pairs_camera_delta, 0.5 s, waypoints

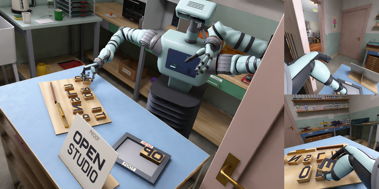R -318 -88 1322, -3 95 -32, -99 -8 -15, 25, tips 12 13 104, 12 64 105, 6 37 55. L 193 -112 878, -79 60 13, -23 -48 85, 81, tips 13 10 103, 18 -89 104, 3 -89 105. Base. Camera 771, 15 -82 -55

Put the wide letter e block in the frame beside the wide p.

R: position x=+59 y=+35 z=-35 rotation rx=+3.3 ry=-17.3 rz=-11.5 grip=-15 thumb thumb_x=+1 thumb_y=+15 thumb_z=-3 index index_x=+2 index_y=-14 index_z=-3 middle middle_x=+0 middle_y=+1 middle_z=-3 | L: position x=+0 y=+0 z=+0 rotation rx=+0.0 ry=+0.1 rz=+0.0 | base forward=+0 left=+0 turn_left=+0.0
